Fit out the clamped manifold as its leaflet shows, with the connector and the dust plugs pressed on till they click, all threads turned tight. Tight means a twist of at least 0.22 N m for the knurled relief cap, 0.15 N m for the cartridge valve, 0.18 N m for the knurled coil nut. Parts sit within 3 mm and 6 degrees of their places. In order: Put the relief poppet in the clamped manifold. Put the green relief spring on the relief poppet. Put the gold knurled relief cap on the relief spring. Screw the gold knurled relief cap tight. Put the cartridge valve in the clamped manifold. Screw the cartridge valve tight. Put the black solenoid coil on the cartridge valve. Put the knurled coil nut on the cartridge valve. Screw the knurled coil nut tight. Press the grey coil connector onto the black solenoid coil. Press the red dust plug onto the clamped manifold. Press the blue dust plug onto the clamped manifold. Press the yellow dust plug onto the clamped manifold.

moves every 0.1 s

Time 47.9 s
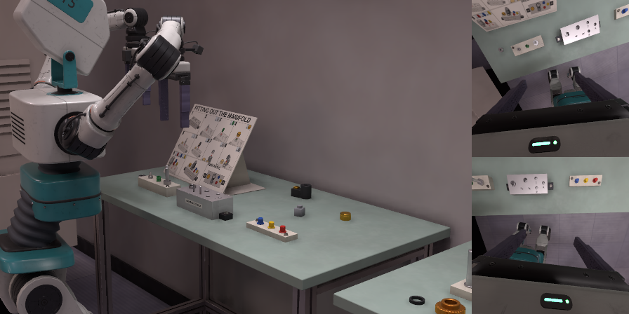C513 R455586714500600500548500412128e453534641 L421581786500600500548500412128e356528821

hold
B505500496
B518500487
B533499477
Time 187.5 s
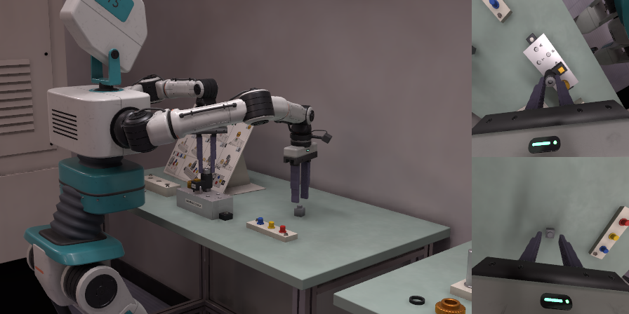C513 R549653749500600500440500420045e512570686 L476635768500600500400500496027e427576825

L500500501500558500500
L500500501500558500500
L500500501500558500500e500501500
L500500501500558500500
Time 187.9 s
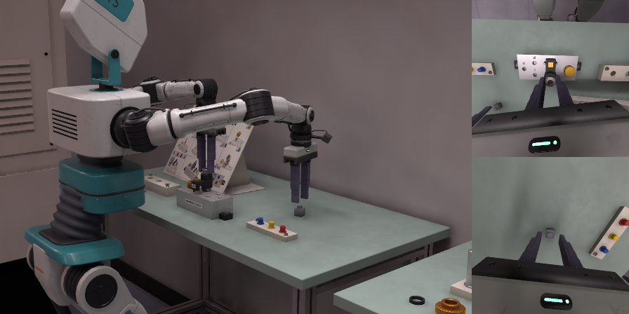C513 R549653749500600500441500420045e512570686 L476635768500600500433500574027e428577825

L501500501500558500500
L501500501500558500500
L501500501500558500500
L501500501500558500500e500500500
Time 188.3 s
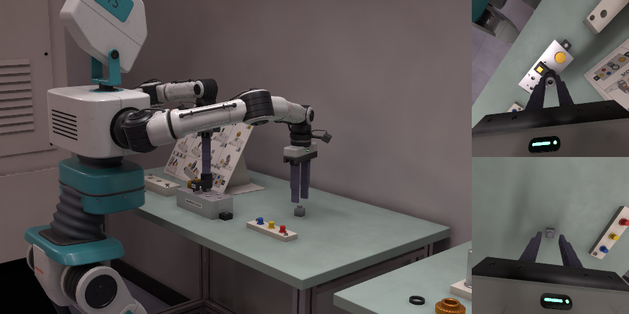C513 R549653749500600500441500420045e512570686 L476635768500600500514500599027e428580825

L501500501500554500500
L501500501500534500500
L501500501500513500500
hold
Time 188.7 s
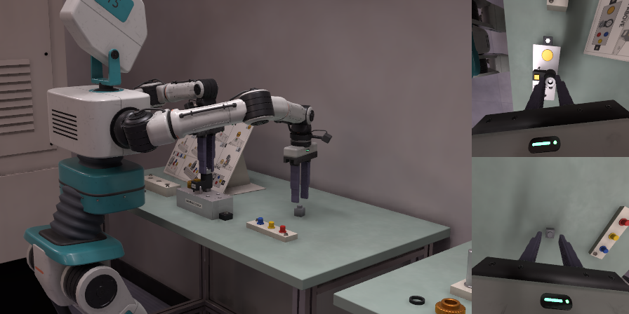C513 R549653749500600500441500420045e512570686 L476635769500600500562500578027e428580825

hold
L501500501500499500511
hold
hold
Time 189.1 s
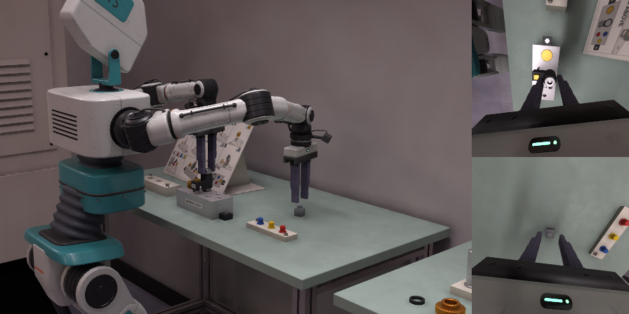C513 R549653749500600500441500420045e512570686 L476635769500600500562500579038e428580825

hold
L499500499500496500500
L499500499500475500500
L500500500500453500500
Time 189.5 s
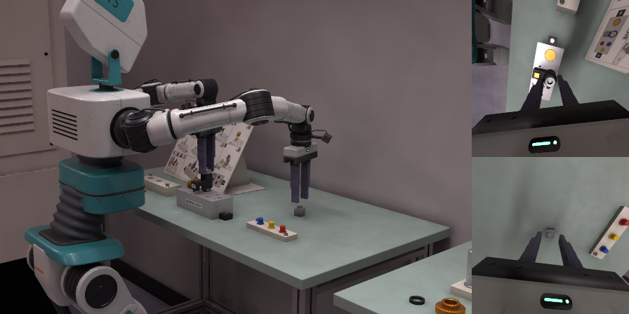C513 R549653749500600500441500420045e512570686 L476635769500600500540500592038e428580825

L500500500500443499500e498495502
L500500500500442499500
L500500500500442500500
L500500500500441501500
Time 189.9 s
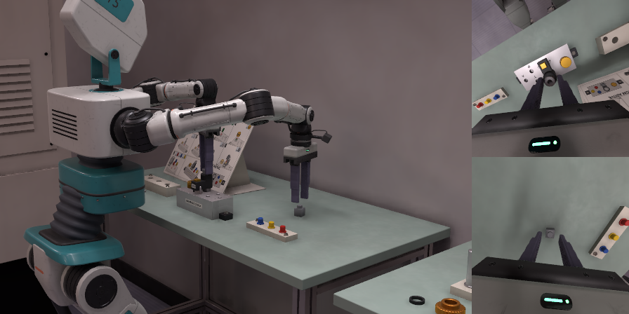C513 R549653749500600500441500420045e512570686 L476635769500600500455500589038e428578825

L500500500500441500500e500494499
L500500500500441500500
L500500500500441500500
L500500500500442500500e499494500
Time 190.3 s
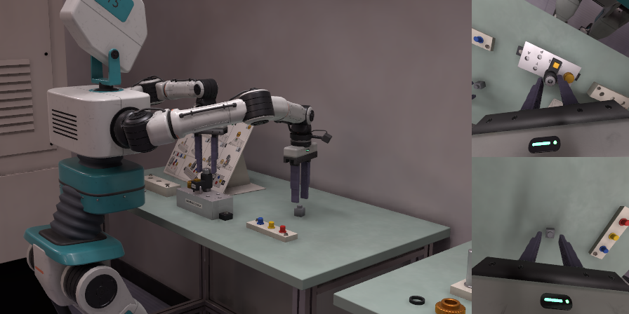C513 R549653749500600500441500420045e512570686 L476635769500600500402500521038e427577825

L500500500500442500500
L500500500500441500500
L500500500500441500500e499495500
L500500500500441500500
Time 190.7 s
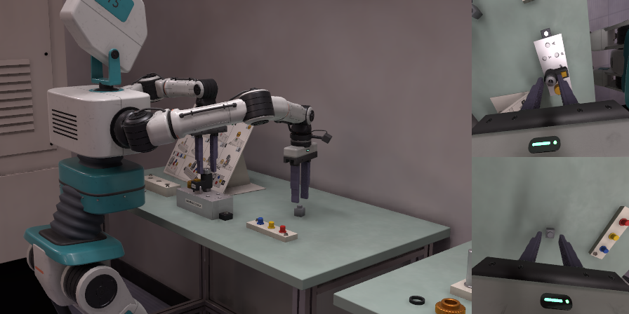C513 R549653749500600500441500420045e512570686 L476635769500600500421500438038e427574825

L500499500500441500500e499492499
L500500500500442500500
L500500500500442500500
L500500499500441500500e499491498
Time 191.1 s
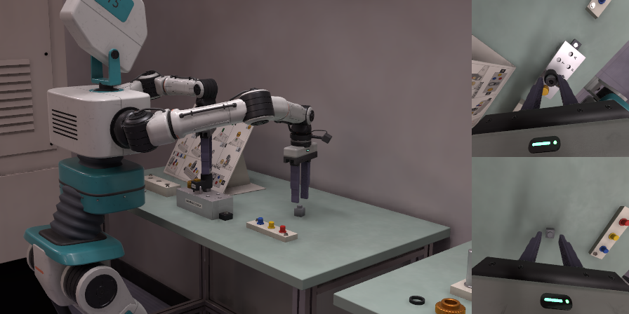C513 R549653749500600500441500420045e512570686 L476635769500600500498500400038e427571825

L500500499500441500500
L500500500500442500500
L500500500499442500500
L500500501499441500500e497490500
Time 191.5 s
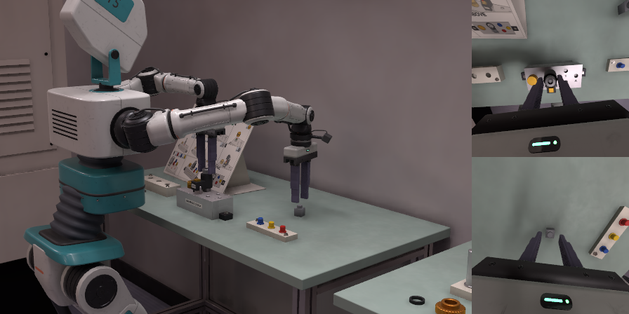C513 R549653749500600500441500420045e512570686 L476635769500600500576500435038e426568824

L500500501500441500500
L500499500500441500500
L500500499500441500500
L500500500500446500462e498489497
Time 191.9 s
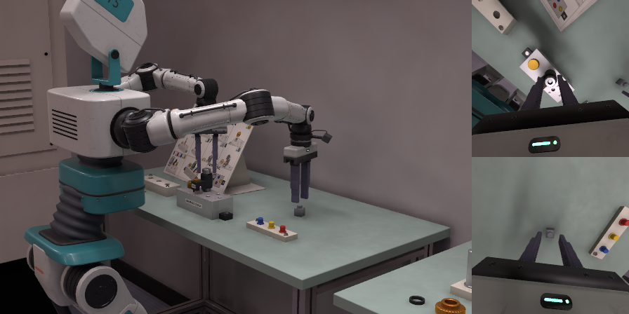C513 R549653749500600500441500420045e512570686 L476635769500600500598500517038e425564824

L500500500500466500500
hold
hold
L501500500500500499500
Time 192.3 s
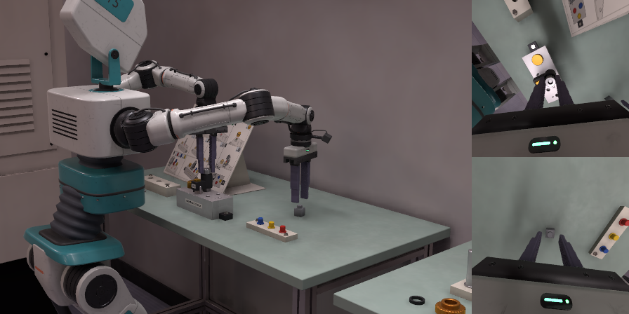C513 R549653749500600500441500420045e512570686 L476635769500600500593500536027e425562823

hold
L501500500500504500500
L501500500500525500500
R500500500 L500500500500547500500
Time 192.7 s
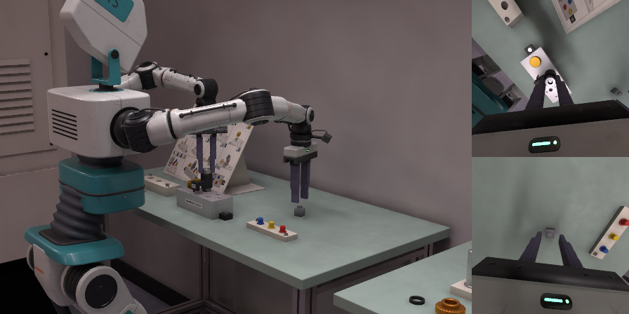C513 R549653749500600500441500420045e512570686 L476635769500600500599500512027e425563823

L500500500500557500500
L500500500500559500500e501507502
L500500500500558500500
L500500500500558500500
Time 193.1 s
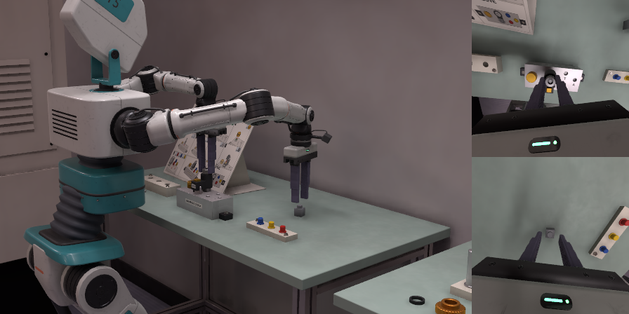C513 R549653749500600500441500420045e512570686 L476635769500600500573500432027e426567824

L500500500500559500500
L500500500500559500500e501506501
L500500500500558500500
L500500501500558500500
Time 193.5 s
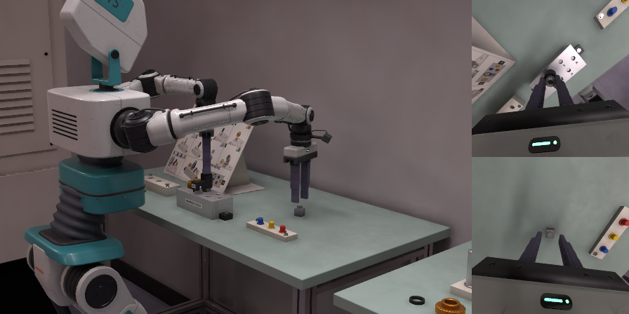C513 R549653749500600500440500420045e512570686 L476635768501600500493500400027e426570825

L500500501500559501500
L500500501500559501500e501505500
L500500501500559500500
L500500501500559500500
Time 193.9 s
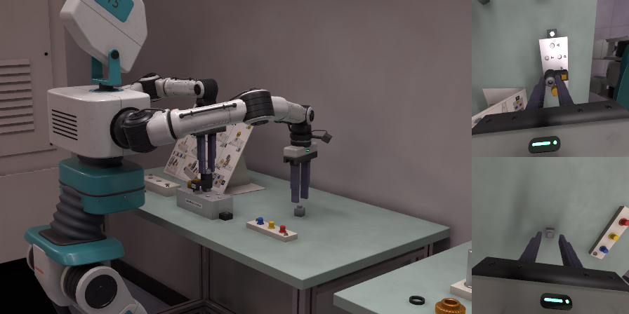C513 R549653749500600500440500420045e512570686 L476635768500600500418500442027e427574825

L500500501500558500500e500504501
L500500501500558500500
L500500501500559500500
L500501501500559500500
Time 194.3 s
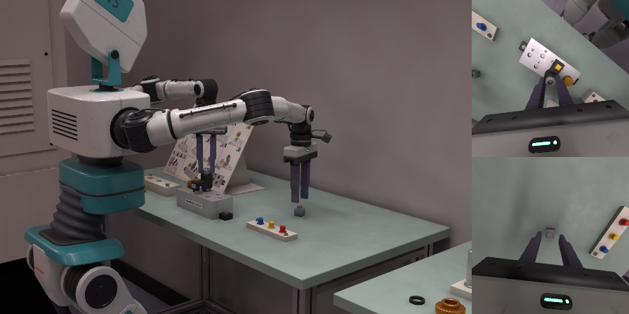C513 R549653749500600500440500420045e512570686 L476635768500600500404500526027e427576825

L500501501500558500500e500504501
L500501501500558500500
L500501501500559500500
L501501501500559500500e500502500
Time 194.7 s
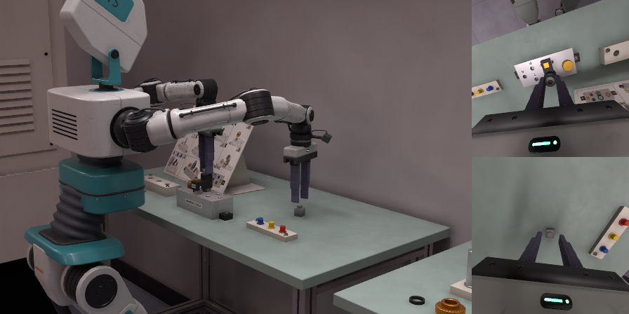C513 R549653749500600500440500420045e512570686 L476635768500600500459500591027e428578825

L501501501500559500500
L501501501500559500500
L500501501500558500500
L500501501500554500500e500500500
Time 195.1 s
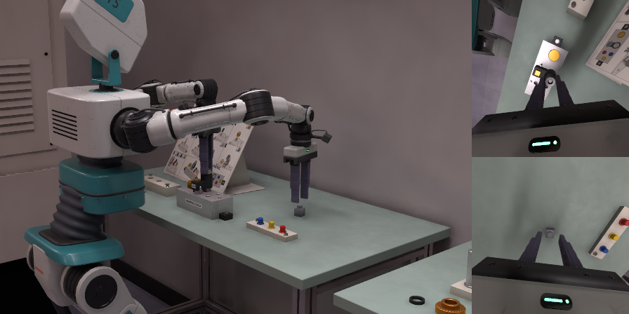C513 R549653749500600500441500420045e512570686 L476635768500600500544500590027e428580825

L501501501500534500500
L501501501500512500500
L500501501500502500500
hold
L500501501500500500512
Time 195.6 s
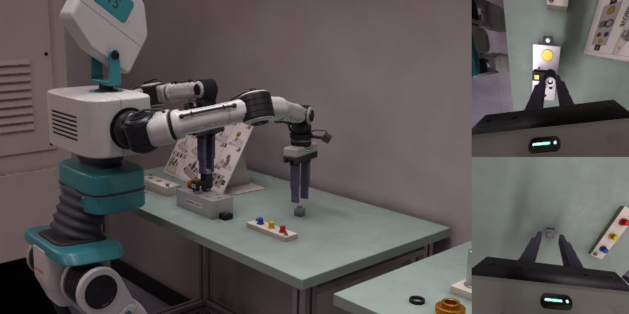C513 R549653749500600500441500420045e512570686 L476635769500600500561500579027e428579825

hold
L501501501500499500500
L501500500
L500500499500496500500
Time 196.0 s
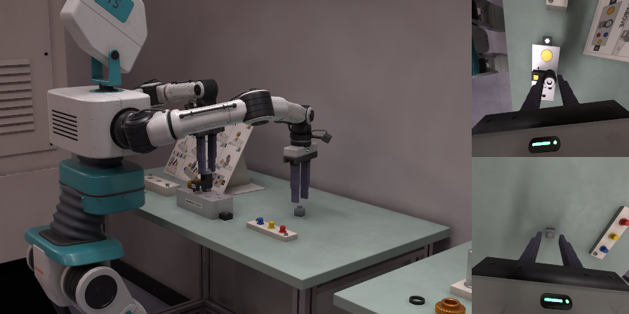C513 R549653749500600500441500420045e512570686 L476635769500600500561500579039e428580825

L499500499500476500500
L500500500500454500500
L500500500500444500500
L500500500500442500500e499496501
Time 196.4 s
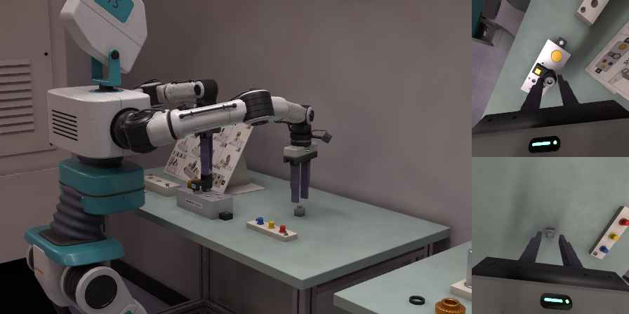C513 R549653749500600500441500420045e512570686 L476635769500600500509500600039e428579825

L500500500500442500500
L500499500500442500500
L500500500500442500500e499494500
L500500500500442500500
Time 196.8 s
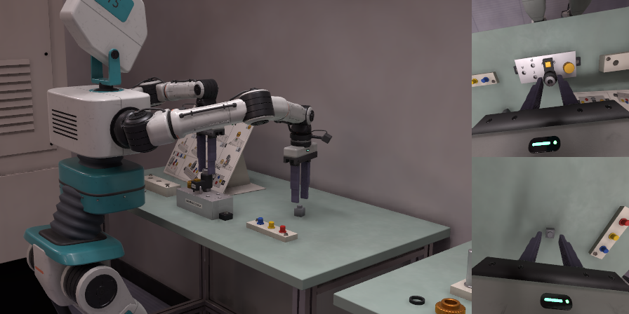C513 R549653749500600500440500420045e512570686 L476635769500600500429500570039e427577825

L500500500500442500500
L500500500500442500500
L500500500500442500500e500494499
L500500500500442500500
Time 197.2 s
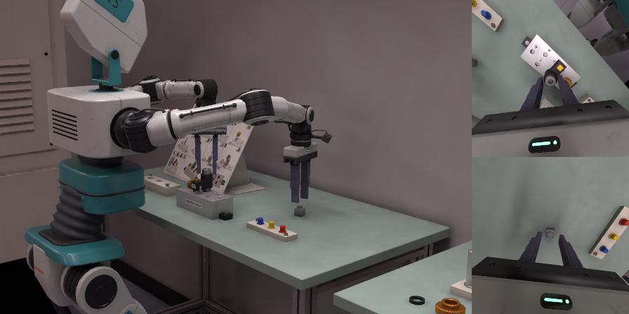C513 R549653749500600500441500420045e512570686 L476635769500600500400500491039e427576825

L500500500500442500500
L500500500500442500500e500495499
L500500500500442500500
L500500499500442500500e499492499
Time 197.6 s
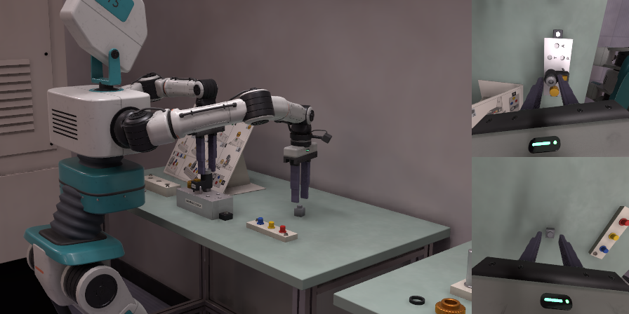C513 R549653749500600500440500420045e512570686 L476635769501600500443501418039e427573825

L500500500500442501500
L500500500500442500500
L500500500500442500500e498493500
L499500500499442500500
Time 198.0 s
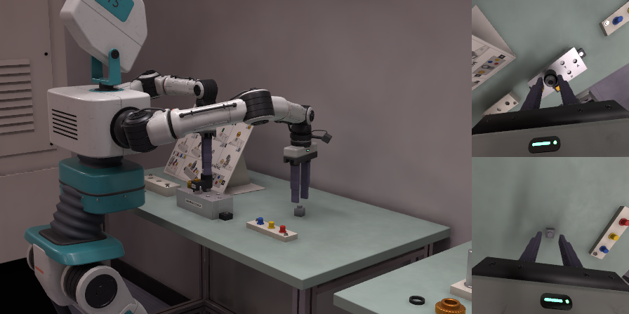C513 R549653749500600500441500420045e512570686 L476635769500600501527501404039e427570825

L500499500500442500500
L500500500500442500500e498489498
L500500500500442500500
L500500500500446500462
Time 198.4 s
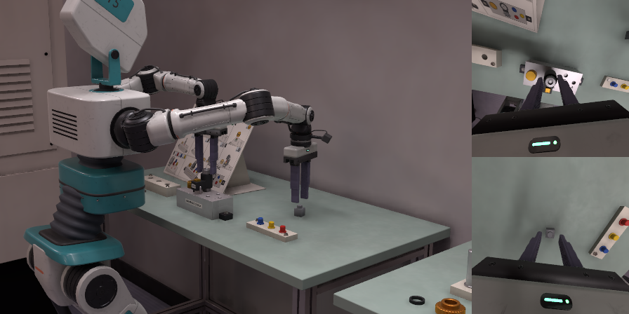C513 R549653749500600500441500420045e512570686 L476635769500600501591500459039e426566824

L500500500500466500500
L500500500500488500500
hold
L500500500500504500500
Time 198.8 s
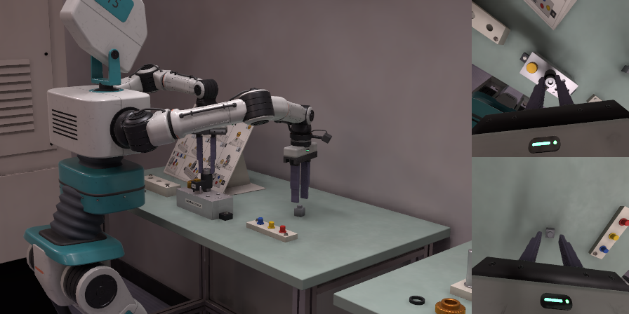C513 R549653749500600500441500420045e512570686 L476635769500600501599500488027e426565824

L500500500500523500500
L500500500499545500500
L500500500499555500500e501507502
L500500500500556500500
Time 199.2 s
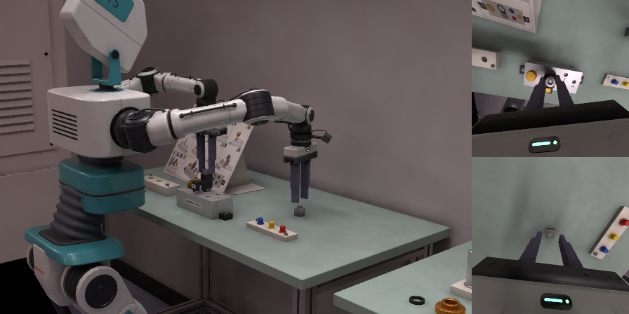C513 R549653749500600500441500420045e512570686 L476635769500600500578500438027e426568825

L500500500500556500500
L500500500500556500500
L500500500500556500500e501504500
L499500501500556500500
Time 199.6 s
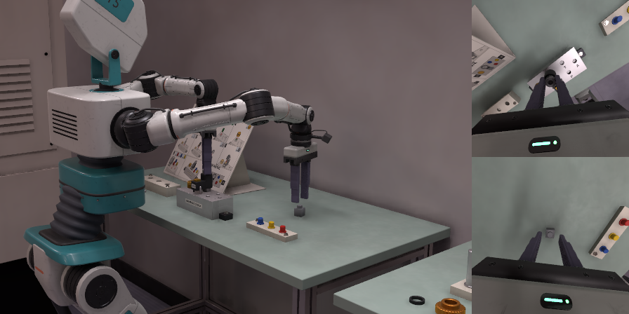C513 R549653749500600500440500420045e512570686 L476635768500600500505500400027e427571825

L499500501500556500500
L499500501500556500500
L499500501500556500500e500504501
L500499501500556500500
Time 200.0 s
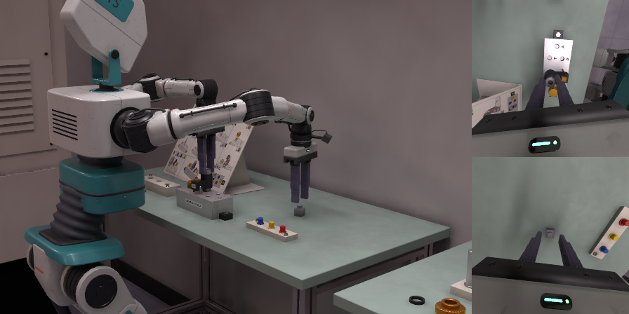C513 R549653749500600500440500420045e512570686 L476635768500600500429500430027e427574825

L500499501500556500500
L500499502500556500500
L500499502500556500500e500503501
L500499502500556500500
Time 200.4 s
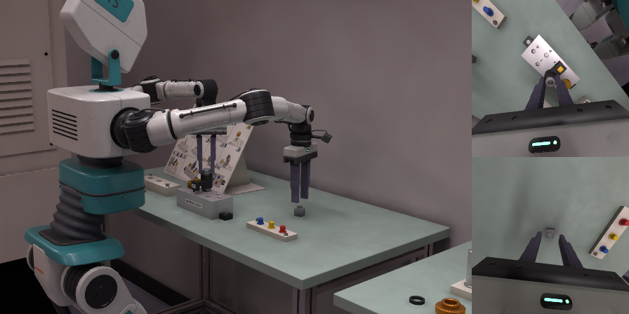C513 R549653749500600500441500420045e512570686 L476635768500600500400500506027e427576825

L500499501500556500500
L500499501501553500500e500502500
L500499500500534499500
L499500500500513500500
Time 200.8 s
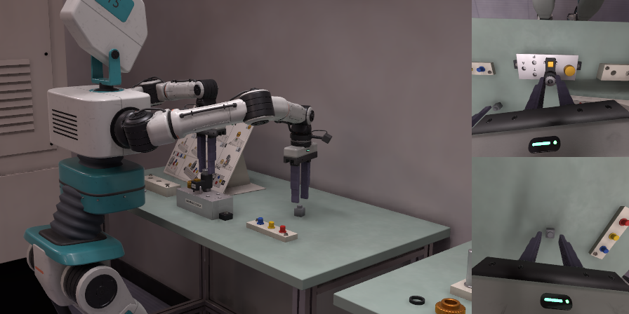C513 R549653749500600500441500420045e512570686 L476635769500600500427500569027e428578825

hold
L500500500
hold
L500500500500502500500
L500500500500513500500
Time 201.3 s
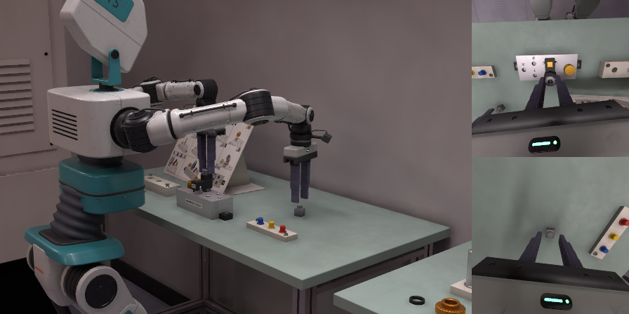C513 R549653749500600500441500420045e512570686 L476635769500600500429500571027e428578825

L499500500500525500500
L499500500500530500500
L499500500500532500500
L500500501500533500500e500499500
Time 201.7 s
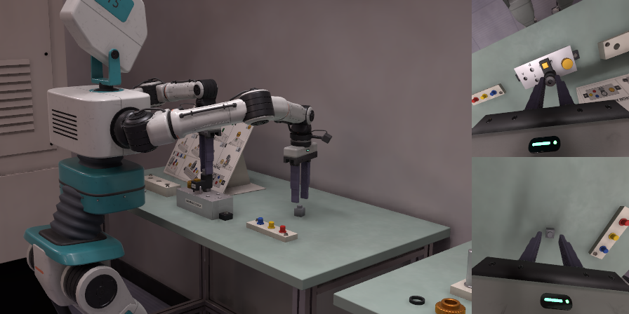C513 R549653749500600500441500420045e512570686 L476635768500600500463500593028e428579825

L500500501500530500500
L500500501500518500500
hold
L500500501501502500500
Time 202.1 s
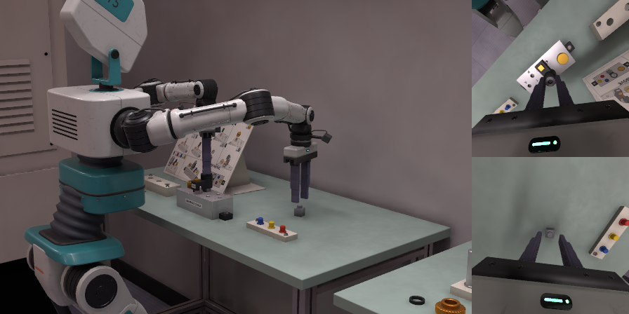C513 R549653749500600500441500420045e512570686 L476635768500600500490500599027e428579825

hold
L500500501500501500512
hold
hold
hold
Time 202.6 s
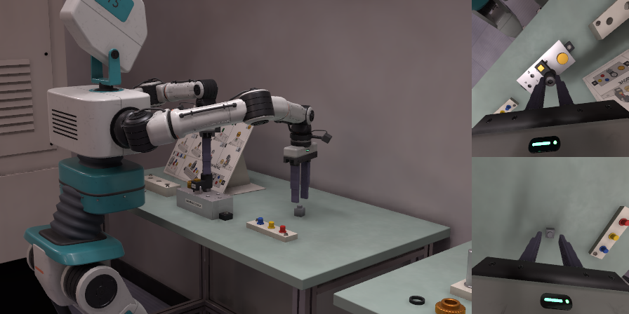C513 R549653749500600500440500420045e512570686 L476635768500600500491500600026e428579825

hold
hold
hold
hold
R500506500500498500500 L498485502
